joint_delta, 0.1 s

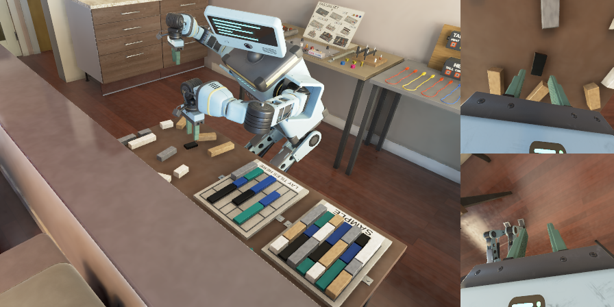R joints 161 86 -95 120 -71 115 -142, 364 -437 166, 0 1 -100, 0 -100 -1, 41. L joints 136 33 -92 103 99 -92 77, 511 127 62, 0 0 -100, 12 -99 0, 47. Torso joints 270. Base. Camera 996 1269 842, -42 -70 -58, -88 47 6

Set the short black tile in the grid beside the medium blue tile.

L484498493490484511491500
